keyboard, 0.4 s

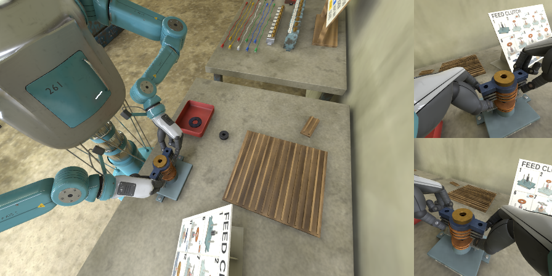R -207 546 212, 19 86 47, 94 -1 -35, 7, tips 16 32 124, 15 62 125, 7 45 63. L -172 546 304, -16 86 -48, -94 2 34, 7, tips 16 -32 124, 16 -62 126, 7 -45 63. Base. Camera 638, -7 83 55, 100 9 0

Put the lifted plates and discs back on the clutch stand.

R> f23 x7 L> a1 f22 x7
